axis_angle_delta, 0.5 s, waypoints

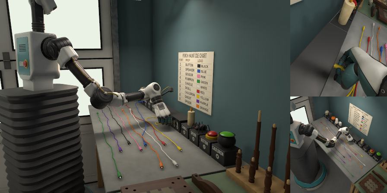R 415 -586 14, 29 -1 -96, -56 -82 -16, 0, tips 17 36 105, 19 56 107, 7 45 63, -10 43 57, -22 42 51. Base. Camera -606 -1251 419, 76 62 -19, 63 -78 -2

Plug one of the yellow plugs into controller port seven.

position: 0.8 -0.4 0.3; rotation: -0.06 0.02 -1.00 3.6; thumb: 0.5 2.4 -1.6; index: 0.6 -2.2 -1.7; middle: 0.0 0.0 0.0; ring: 0.0 0.0 -0.1; little: 0.0 0.0 0.0
base: 0.0 0.0 0.0
